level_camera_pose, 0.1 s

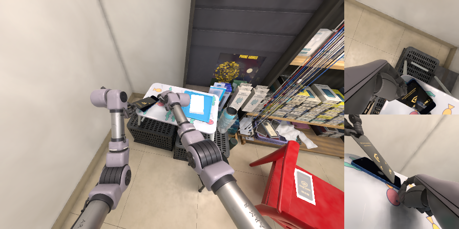R -56 598 549, -19 95 25, -57 -31 76, 0, tips 32 78 94, 26 108 122, 5 40 64, -11 38 59, -27 36 54. L -227 521 452, 55 47 69, 38 -88 29, 0, tips 15 -43 124, 21 -53 125, 5 -52 125, -12 -43 57, -28 -40 52. Base. Head -3 53. Camera 1149, 0 80 60, 100 0 0
R486649387481595525443469576000t500500500i500500500m500500500r500500500l500500500 L443630363555547569538412529000t500500500i500500500m500500500r500500500l500500500 B500500500 E500500

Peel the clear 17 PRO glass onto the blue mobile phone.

Ri500501499m500499501l500500501 Lt505468483i498519490m500512493r500500499l500500499
